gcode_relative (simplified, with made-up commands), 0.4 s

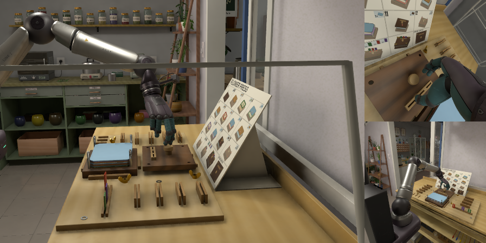R 677 4 102, -6 9 -99, 42 -90 -10, 58, tips 15 10 125, 24 83 125, 7 83 125, -10 40 66, -22 39 60. Base. Camera 616 -1172 427, 10 97 -23, 99 -11 -1

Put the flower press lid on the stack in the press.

G91 G1 X10.6 Y1.1 Z-4.8 A-3.0 B-1.2 C-7.4 S57.6
